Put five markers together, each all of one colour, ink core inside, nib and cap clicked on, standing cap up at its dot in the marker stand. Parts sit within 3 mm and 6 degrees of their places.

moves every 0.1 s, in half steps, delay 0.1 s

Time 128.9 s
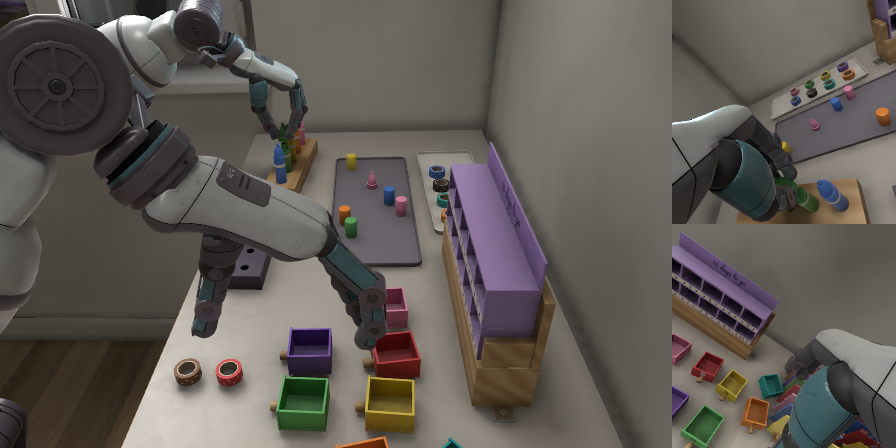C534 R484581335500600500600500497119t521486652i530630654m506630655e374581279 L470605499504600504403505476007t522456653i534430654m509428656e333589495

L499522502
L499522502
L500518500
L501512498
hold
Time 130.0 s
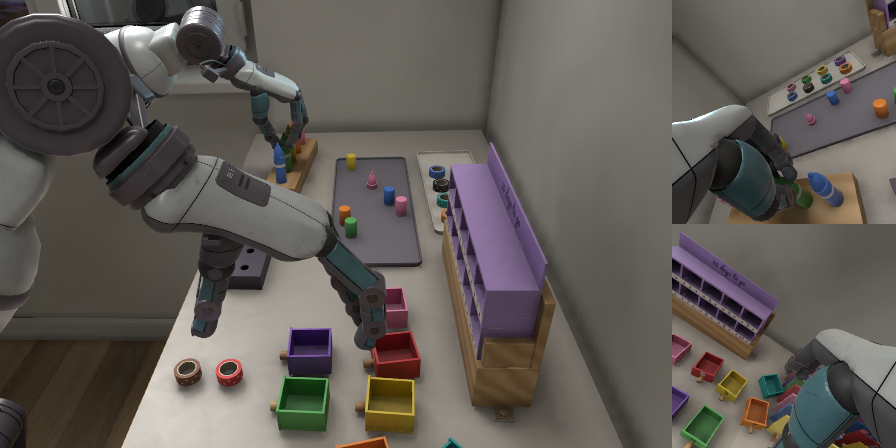C534 R484581334500600500600500497119t521486652i530630654m506630655e374581279 L470611499504600505403505477005t521455653i533432654m509428655e332590494

L498530499m499514493
L498530499499500502500t503479492i499507497m500513494
hold
L499526502t502485495i499506498m500510496
L500514500t500495499i499502500m499504499
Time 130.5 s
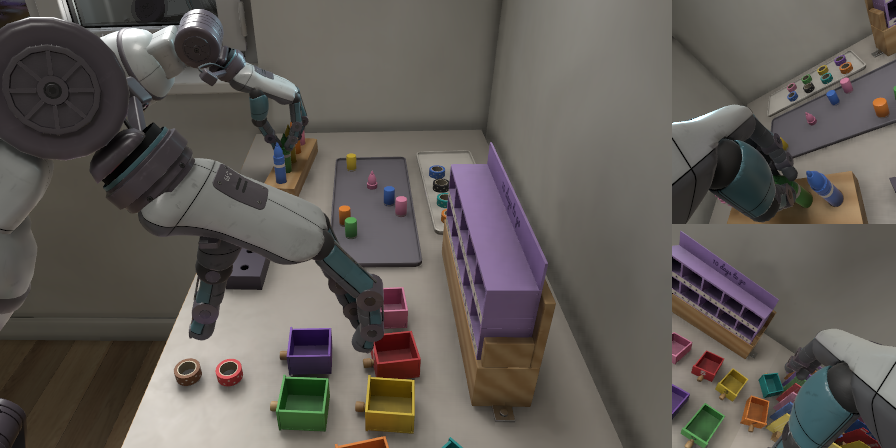C534 R484581334500600500600500497119t521486652i530630654m506630655e374581279 L469611499505600506403507477005t521454653i534431654m509426656e331590493

L500502500t499501500i499500500m499500500
L500498500i499500500
Lt500501500i500499500m500499500
Lt500501500m500498500
Lt500503500i500497500m500496500
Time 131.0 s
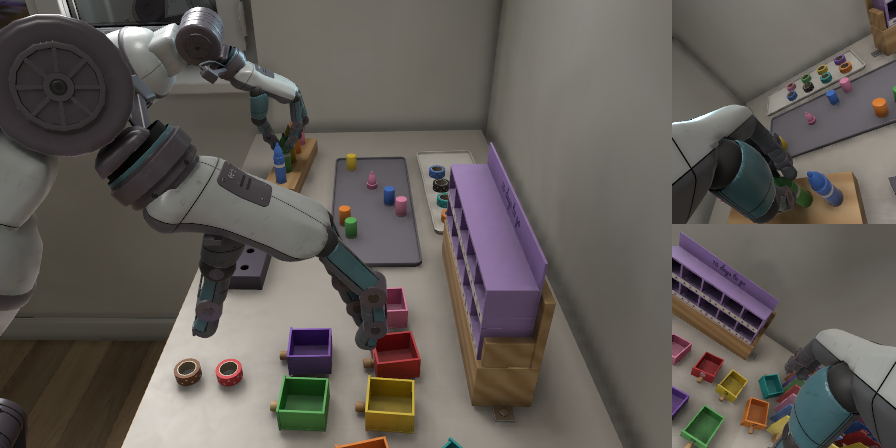C534 R484581335500600500600500497119t521486652i530630654m506630655e374581279 L469611499504600505403505477009t520457653i533430654m508425656e331590494

Lt501507500i500492500m500493500
Lt501505500i500490500m500495499
Lt501500500i500497500m501502499
L500490500t500501500i500498500m501501499
L500476500t500505500i500496500m500497500
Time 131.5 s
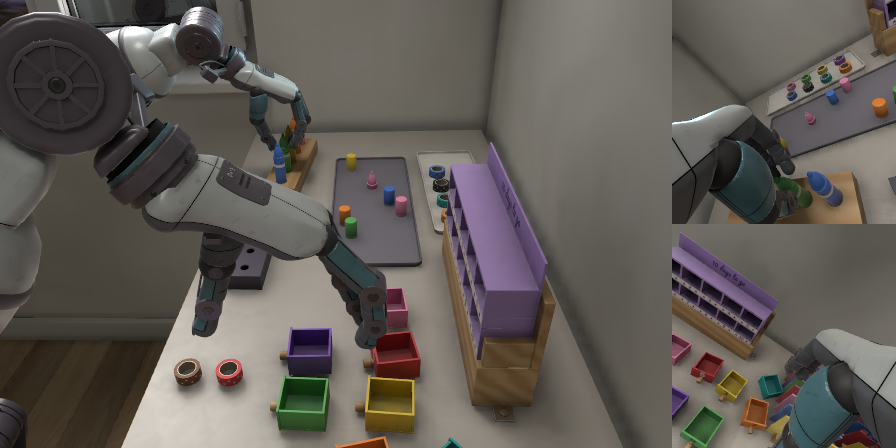C534 R484581335500600500600500497119t521486652i530630654m506630655e374581279 L469611499504600505403505477019t521461653i533422654m509421655e332590494

L515458499t500508500i500493500m500493500
L540452494
L570464488
L590490484498498499500
L599516481
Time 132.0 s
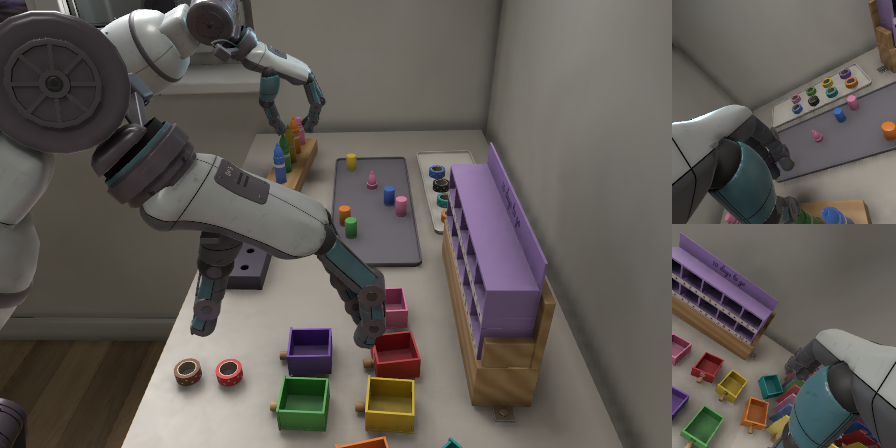C534 R484581335500600500600500497119t521486652i530630654m506630655e374581279 L479601498504600505403505477034t521469653i533415654m509415655e341587494

L601528481498498499500
L599534481498500499500
L597538482
L589538481497500497500
L579536484
